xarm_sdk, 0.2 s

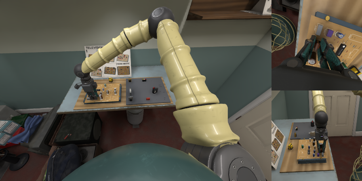R 697 48 64, 0 0 -100, 93 -36 0, 18. Camera 123 -34 628, 63 -29 -72, -42 -91 0
arm.set_servo_cartesian([696.9, 48.3, 63.8, -179.9, -0.1, 69.1])
arm.set_gripper_position(135)

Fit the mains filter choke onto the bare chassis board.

arm.set_servo_cartesian([697.1, 48.1, 55.6, -179.8, -0.1, 69.1])
arm.set_gripper_position(2)
